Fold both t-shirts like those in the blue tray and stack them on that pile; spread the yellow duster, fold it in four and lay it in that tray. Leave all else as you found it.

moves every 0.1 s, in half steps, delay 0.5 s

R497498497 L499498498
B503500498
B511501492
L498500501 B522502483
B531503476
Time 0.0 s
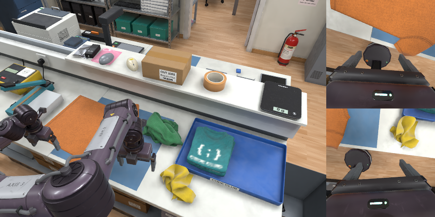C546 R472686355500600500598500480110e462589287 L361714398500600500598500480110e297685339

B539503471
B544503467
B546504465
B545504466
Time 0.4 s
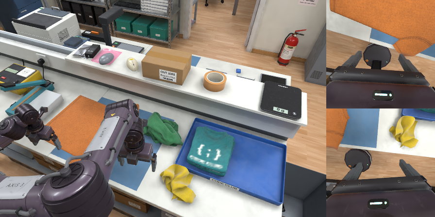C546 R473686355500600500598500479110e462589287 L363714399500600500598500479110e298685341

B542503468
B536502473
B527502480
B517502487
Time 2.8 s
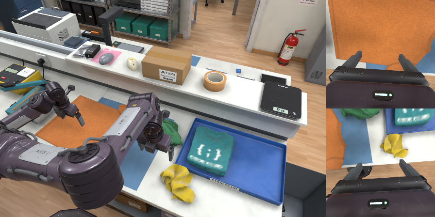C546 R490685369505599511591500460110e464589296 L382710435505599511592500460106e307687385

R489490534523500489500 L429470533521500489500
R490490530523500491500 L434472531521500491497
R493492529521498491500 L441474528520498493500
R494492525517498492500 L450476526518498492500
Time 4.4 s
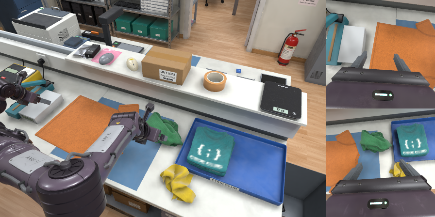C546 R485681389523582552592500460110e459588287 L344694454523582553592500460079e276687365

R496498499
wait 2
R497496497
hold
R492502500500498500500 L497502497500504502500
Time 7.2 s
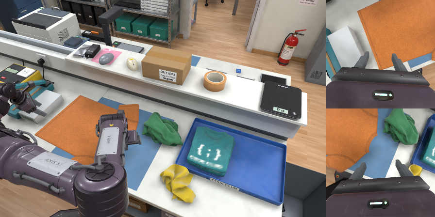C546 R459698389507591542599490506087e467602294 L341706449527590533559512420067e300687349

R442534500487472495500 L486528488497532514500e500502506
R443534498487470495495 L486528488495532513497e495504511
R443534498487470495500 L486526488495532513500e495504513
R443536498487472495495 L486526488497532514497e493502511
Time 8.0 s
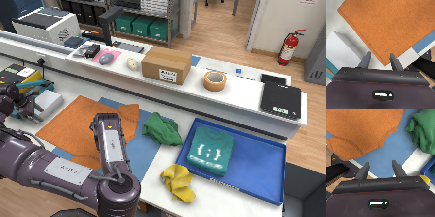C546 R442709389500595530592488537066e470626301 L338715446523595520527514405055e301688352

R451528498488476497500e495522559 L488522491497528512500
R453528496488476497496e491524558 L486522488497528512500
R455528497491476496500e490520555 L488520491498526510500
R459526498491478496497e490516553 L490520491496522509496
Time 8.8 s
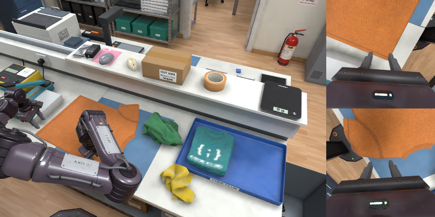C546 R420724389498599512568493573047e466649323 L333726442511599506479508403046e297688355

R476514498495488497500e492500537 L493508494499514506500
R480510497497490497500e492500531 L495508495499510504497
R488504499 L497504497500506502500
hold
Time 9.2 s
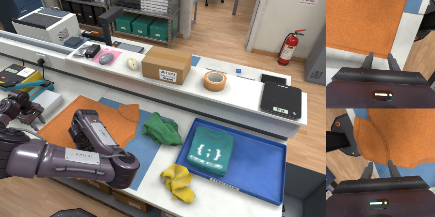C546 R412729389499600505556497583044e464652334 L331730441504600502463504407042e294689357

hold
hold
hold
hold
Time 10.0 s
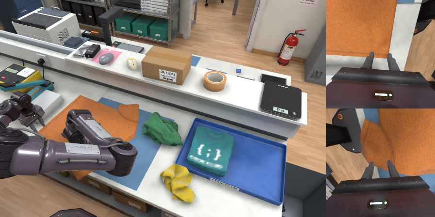C546 R406733388500600501548499588040e462652343 L330733440500600500452500412039e292689358

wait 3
R500510498 L494510500
R503522497498498500500e501496502 L489522501
R503528495498498501500e504488507 L488528499500498500500
R501528496e504488507 L488530499
R501524496e502492507 L490526499
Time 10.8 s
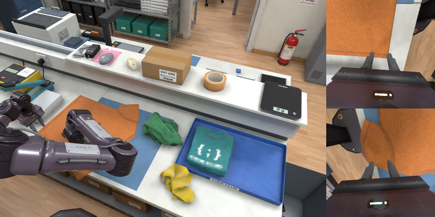C546 R406733388500600501548499588040e462652343 L330733440500600500452500412039e292689357

R500518498e502494507 L494518499
R499514498 L498512500500500500500
R499510498 L498512500
R499508498 L498510500
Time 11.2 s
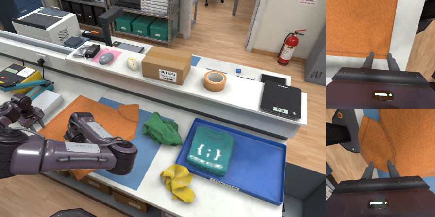C546 R407738388500600500547500588040e462651343 L328738440500600500453500412039e292688357

R499510498 L499510498
R499512498 L499512498
R499514498 L498512500498500501500
hold
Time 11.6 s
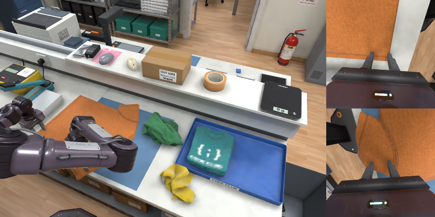C546 R407742388500600500547500588040e463650344 L327742440500600500453500412039e292689356

hold
hold
hold
hold
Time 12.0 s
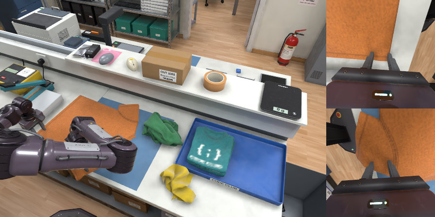C546 R407742388500600500547500588040e463650344 L327742440500600501453501412039e292689357

R499508498498500500491 L499508498498500500493
R499504498498500500490 L499504498498500500490
R500504500 L500502500
R500504502 L500502502498500501490
R501504502500500500490 L500504502500500502490
R501504502500500500490 L500504502500500500490
R501504502500500500490 L501504502500500500490
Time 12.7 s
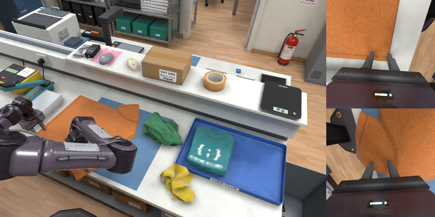C546 R407742388500600500547500588040e463650345 L327742440500600501453501412039e292689357

R501504502500500500490 L501504504498500500490
R501504502 L501504504498500500490
R501504502500500500494 L501504502500500500491
R503504505 L501504502
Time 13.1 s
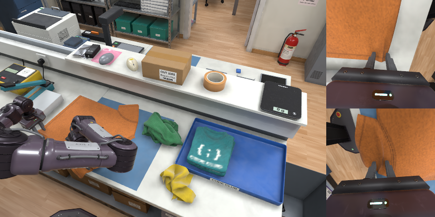C546 R408742389500600500547500588026e463650345 L327742441500600500453500412028e292689358

R503504505 L501504504500500500491
R503504505 L501504502498500501495
R503504505 L501504502500500500495
R504504507 L503504505500500500495
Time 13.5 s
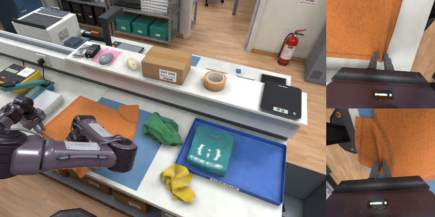C546 R408742389500600500547500588012e463650345 L328742442500600500453500412018e293689359

L501504504
R501504502
L500504500
hold
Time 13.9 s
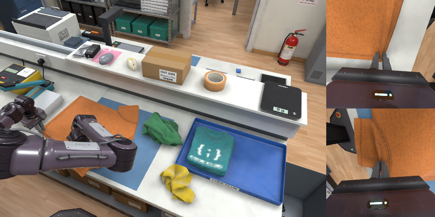C546 R409742390500600500547500589004e463650345 L328742443500600500453500412009e293689360

hold
L498504500500500500490
hold
hold
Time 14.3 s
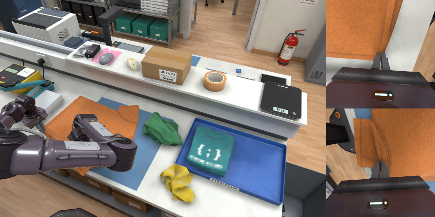C546 R409742391500600500547500589004e462650345 L329742444500600500453500412004e293689361

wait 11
R502502500 L498502500
R501492502 L500496500
R503480503 L500488500
R503466505e507476512 L500478502
R502460507e509464521 L501474502
R504458509e509462523 L503472505
R507460512e509460523 L502474507
R510460519e506460524 L503474511
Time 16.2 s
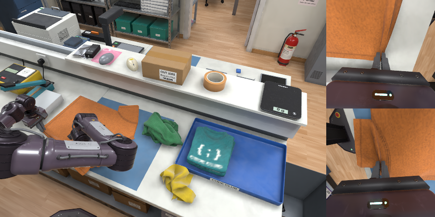C546 R409741392500600500547500588004e463650346 L329741444500600500453500412004e293689361

R513460528e504460524 L508474517
R516466535e502460525 L510478519
R521474538e500462525 L511482521
R523482541e495466528 L511490521
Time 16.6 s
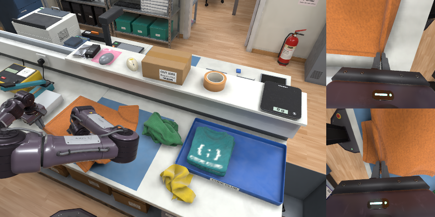C546 R411732394500600500547500588004e465643349 L330736445500600500453500412004e294689362

R522490543e493470529 L511494521
R522494545e491480527 L511496523
R524496543 L512498524
R524504543 L512502524
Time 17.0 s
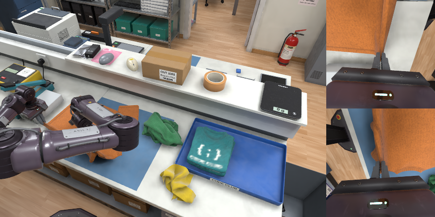C546 R414725399500600500547500588004e466634353 L332731448500600500453500412004e296690366

R522512543 L511506523
R519522538 L509514521
R516530533 L510518519
R512534526 L507520514
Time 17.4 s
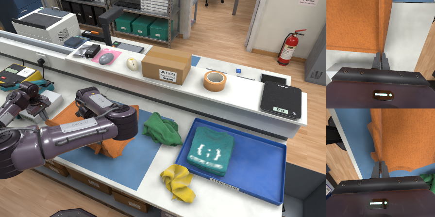C546 R419723411500600500547500588004e465628359 L335730455500600500453499412004e299690372

R510534517 L504520509
R509536513 L503522505
R507538512 L503522505
R502534507 L503520505
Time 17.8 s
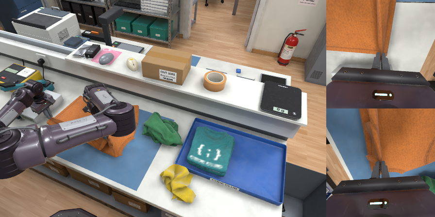C546 R424727420500600500547501588004e462628363 L337732460500600499453499412004e301689377

R503526505 L501516502
R501514502 L500508500
hold
R499498498
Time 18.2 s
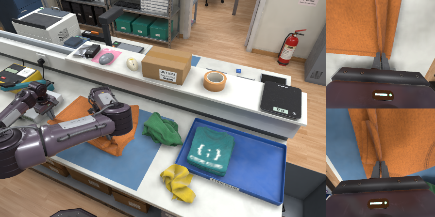C546 R427735424500600500547501588004e459632366 L339737462500600500453499412004e302689379

hold
hold
R500500498500500500504 L499502498500500500514
R499500498 L499502498500500500504
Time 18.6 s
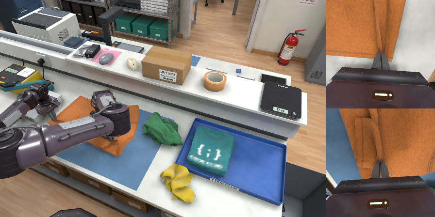C546 R427740426500600500547500588004e457635368 L339740463500600500453500412004e302689380

R499500498500500500510 L499502498500500500511
L497502497
R499500498
hold
R499498498500500500507 L499498498500500500507
L499498498
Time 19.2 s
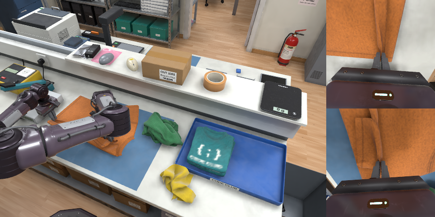C546 R427740425500600500547500588004e457635367 L339740463500600500453500412004e302689380

R498498500500500500507 L500498500500500500506
R500498502 L501500502
R501498502500500500505 L501500504500500500506
R503498505 L502500507
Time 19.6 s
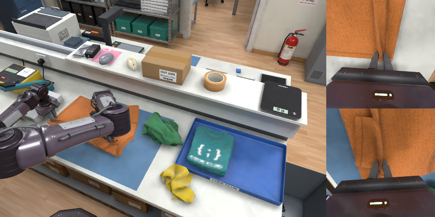C546 R427740425500600500547500588020e457635367 L339740463500600500453499412021e302689380

R502498507500500498503 L504498507500500500503
R502496507 L506498510
R502496507500500500503 L507498514
R504494509 L510498519
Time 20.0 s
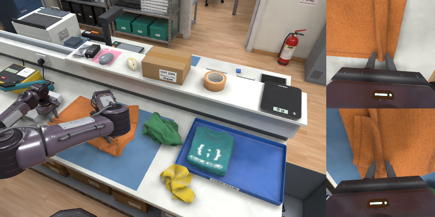C546 R427740426500600500547501588033e457635368 L339740463500600499453499412033e302689380

R506492510 L512496526500500498504
R505490512 L514494526
R505488512 L514490524
R505478512 L513480520
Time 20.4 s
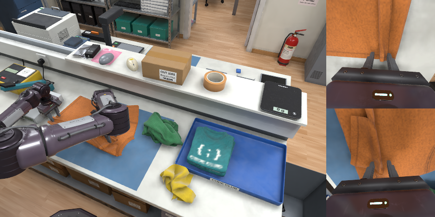C546 R428740427500600500547500588039e456635369 L340740466499600499453499412036e303689383

R507466512 L514468516
R507452514 L515450514
R505440512 L513436514
R505434514 L514428512
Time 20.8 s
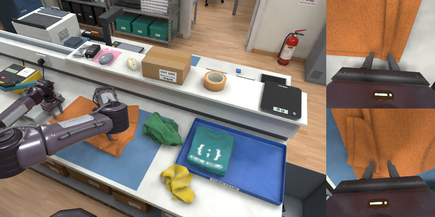C546 R430738430500600500547500588039e456634370 L343740470500600499453499412041e305687388

R505436512 L512428509
R503442511e497466512 L511436507
R502452507e498462510 L507450504
R500472502e496476509 L504472501
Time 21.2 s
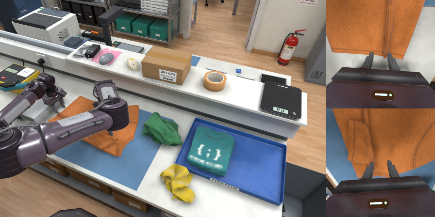C546 R431730434500600500547500588039e456631371 L347731475500600499453500412041e308685393

hold
L499498498
hold
hold
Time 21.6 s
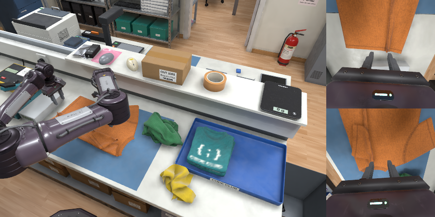C546 R433717437500600500547500588039e457624371 L350717478500600499453500412041e311683397

hold
hold
hold
hold
B503500500
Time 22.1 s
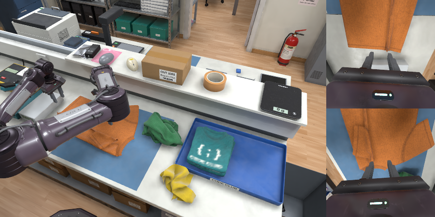C546 R433715437500600500547500588039e457621372 L350715478500600499453500412041e312682398

B512500500
R500500498 B522500500
B529500501
B529500501
B524500500
R496494493 L496494493502500500500 B514500500
hold
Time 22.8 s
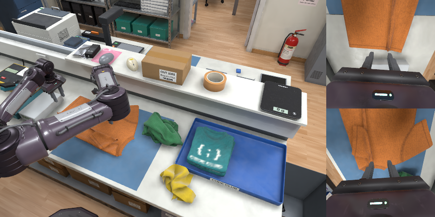C546 R434714439500600500547500588039e458621374 L351714480500600500453500412041e313682400

hold
hold
hold
hold
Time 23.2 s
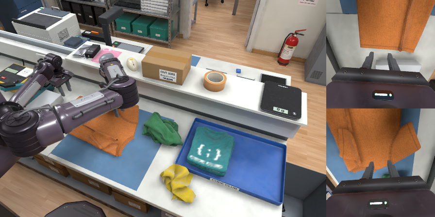C546 R439716452500600499547501588039e463621385 L356715493500600499453499412041e318682411

hold
hold
hold
hold
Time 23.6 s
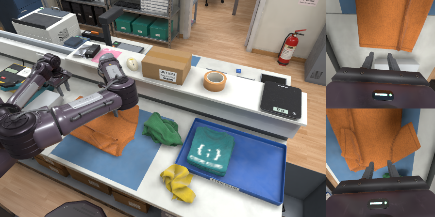C546 R438714449500600500546500589039e463621385 L355714490500600500453500412041e317682411

hold
L500498500
R498498500e497506505 Le504506509
Re499512504 L498498500e506516510
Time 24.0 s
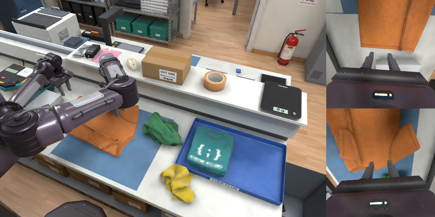C546 R439715451500600499546501589039e463621386 L356715492500600500453500412041e318682412

Re500518502 Le507522512
Re500518502 Le507524512
Re500520502 Le507526514
Re499518504 Le507524514
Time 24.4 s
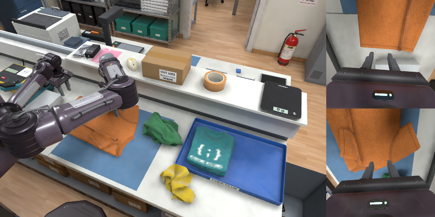C546 R439715451500600500546500589039e463621385 L356714492500600500453500412041e318682412

R500500498e497516503 L499500498e507518512
Re497512505 Le506510510
hold
hold
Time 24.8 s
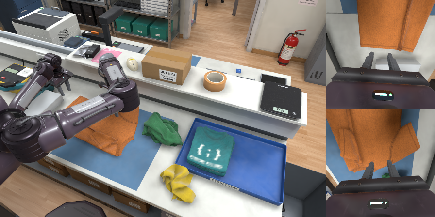C546 R439715450500600500546500589039e464624385 L356714492500600500453500412041e319687413

hold
hold
hold
R498510500e495512505 L498510500e502508507
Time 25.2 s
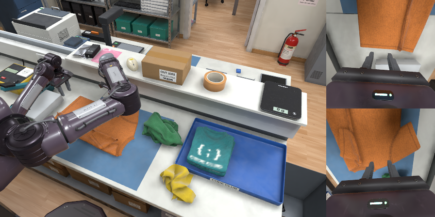C546 R439715451500600499547500589039e464628384 L356714492500600500453500412041e319692415

R497526497e497528505 L499526498e502524507
R499540498e497540505 L499540498e501536504
R500546500e495546505 L498546500e501540502
R498548500e495548505 L498548500e501540502
R497542497e497544505 L499544498e501540504
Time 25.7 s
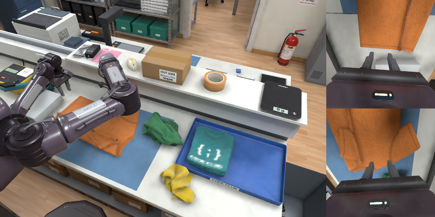C546 R439715451500600500547500589039e464627384 L356715492500600500453500412041e319692415

R499534498e497540503 L499534498e502538507
R499520498e497532503 L499520498e504530507
hold
R499498498
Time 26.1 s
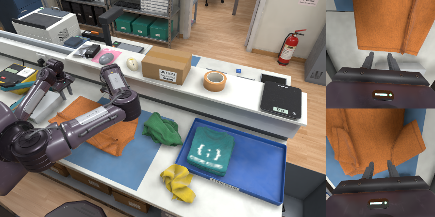C546 R439725451500600499546501589039e464635385 L355724492500600500453500412041e319699414

hold
hold
hold
R508500510e490492514 L504500509500500500497
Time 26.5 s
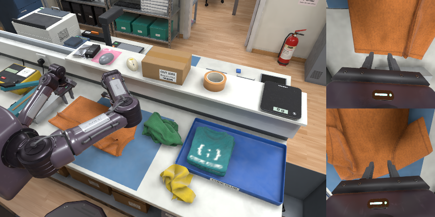C546 R439731451500600500546500589039e464644384 L356731492500600500453500412041e319708415

R516500525e481482524 L510500519
R522500535e476480529 L513502528
R523502539500502500497e471482534 L514504533
R525504539e466486537 L516506533500500498496
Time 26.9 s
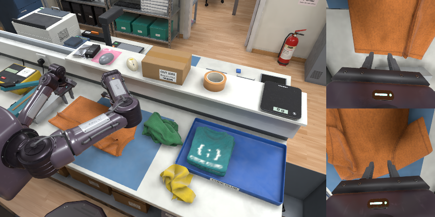C546 R439731450500600500547500589039e464644384 L356731492500600500453500412041e320708415

R524504541e459490539 L517504531500500498494
R524506537502500499500 L515506529
R521506532 L512508526502500500500
R518510527 L511512521
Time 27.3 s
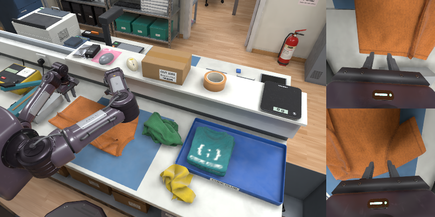C546 R443731456500600499547501588039e461641388 L358731497500600499453499412038e321706418

R513518522 L510518517
R509522515 L507520512
R505522512 L504520509
R503512505 L501512504
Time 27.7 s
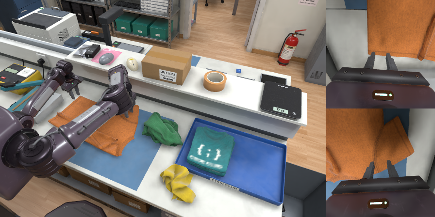C546 R448733466500600500547500588036e454638395 L362733504500600499453499412032e324701424

hold
hold
hold
hold
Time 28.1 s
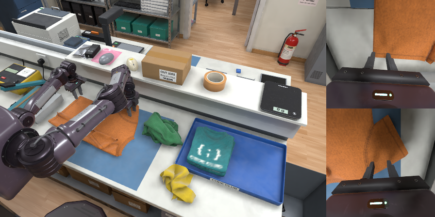C546 R451737471500600500547500588036e448642399 L364737508500600500453499412032e325699427

hold
R497502495 L499502498
R497506495 L499504498
R498510493 L499508498
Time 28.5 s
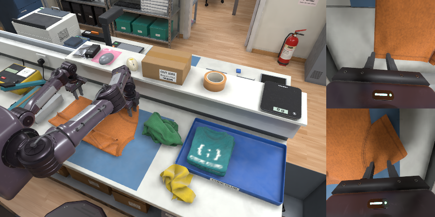C546 R451738472500600500547500588036e446644401 L364738508500600500453500412032e325698427

R500510494 L499508498
R500510494 L499510496
R497510495 L499510498
R497508495 L499508498
R499504496 L499504498
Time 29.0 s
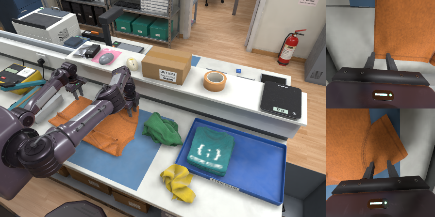C546 R451739472500600500547500588036e446644401 L364739508500600500453500412032e325699427

R499504496
hold
hold
R498504493500500500490 L499502496500500500493
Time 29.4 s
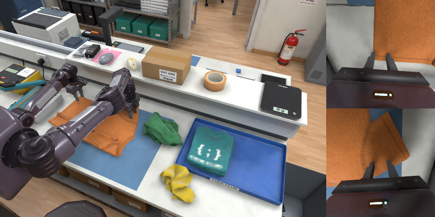C546 R451742471500600500547500588036e446646401 L364742508500600500453500412032e324699427

R496504491500500500490 L498502493500500500490
R494504490498500500490 L496502493
R495504488 L496502493
R495504488 L496502493
